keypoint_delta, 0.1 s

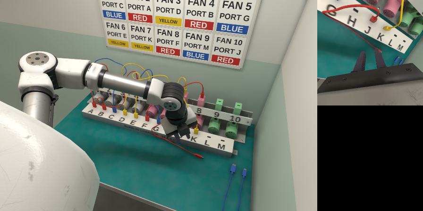R 80 590 512, 21 97 16, 92 -25 31, 27. Base. Camera 691, -1 65 76, 100 1 0

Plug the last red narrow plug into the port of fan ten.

R482514515565488443546480471 B500500500
